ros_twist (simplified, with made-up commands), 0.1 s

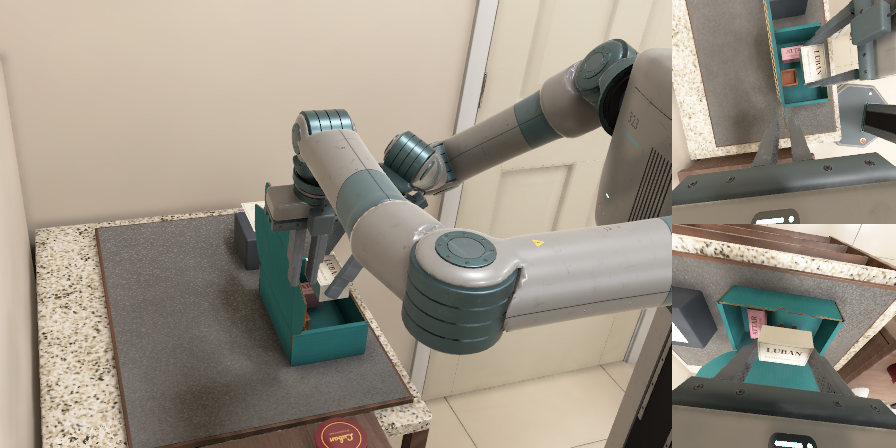R 548 -178 124, 50 11 -86, -22 98 0, 84. L 605 -41 225, 4 -17 -98, -97 -23 0, 17. Base. Camera 718 900 901, -14 -84 -52, -99 11 8

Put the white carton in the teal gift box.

right_twist: {linear: {x: -0.001, y: 0.012, z: 0.003}, angular: {x: 0.00, y: 0.00, z: 0.00}}
right_gripper: {position: 0.082}
left_twist: {linear: {x: 0.000, y: 0.000, z: 0.000}, angular: {x: 0.00, y: 0.00, z: 0.00}}
left_gripper: {position: 0.017}
cmd_vel: {linear: {x: 0.000, y: 0.000}, angular: {z: 0.00}}
